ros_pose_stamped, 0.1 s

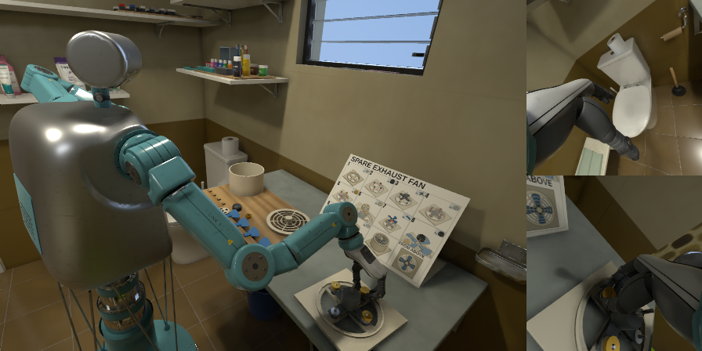R 404 -640 48, 1 1 -100, -7 -100 -1, 17, tips 14 30 124, 23 62 125, 6 61 124. L 365 446 157, 0 0 -100, -91 -42 0, 96, tips 15 12 123, 21 -106 124, 4 -106 125. Base. Camera -194 -767 627, 69 59 -42, 66 -75 4
right_pose: {position: {x: 0.4036, y: -0.6397, z: 0.0479}, orientation: {x: -0.999, y: 0.037, z: -0.003, w: 0.003}}
right_gripper: {position: 0.0168}
right_thumb: {thumb_x: 0.0140, thumb_y: 0.0300, thumb_z: 0.1238}
right_index: {index_x: 0.0232, index_y: 0.0625, index_z: 0.1249}
right_middle: {middle_x: 0.0062, middle_y: 0.0611, middle_z: 0.1241}
left_pose: {position: {x: 0.3654, y: 0.4464, z: 0.1567}, orientation: {x: 0.844, y: -0.536, z: 0.001, w: 0.000}}
left_gripper: {position: 0.0960}
left_thumb: {thumb_x: 0.0152, thumb_y: 0.0119, thumb_z: 0.1231}
left_index: {index_x: 0.0212, index_y: -0.1056, index_z: 0.1243}
left_middle: {middle_x: 0.0041, middle_y: -0.1062, middle_z: 0.1253}
base: {forward: 0.0000, left: 0.0000, turn_left: 0.000}

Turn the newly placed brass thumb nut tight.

right_pose: {position: {x: 0.4037, y: -0.6401, z: 0.0479}, orientation: {x: -0.973, y: 0.231, z: -0.001, w: -0.001}}
right_gripper: {position: 0.0021}
right_thumb: {thumb_x: 0.0160, thumb_y: 0.0390, thumb_z: 0.1218}
right_index: {index_x: 0.0224, index_y: 0.0584, index_z: 0.1238}
right_middle: {middle_x: 0.0062, middle_y: 0.0573, middle_z: 0.1230}
left_pose: {position: {x: 0.3655, y: 0.4462, z: 0.1567}, orientation: {x: 0.844, y: -0.537, z: 0.001, w: 0.001}}
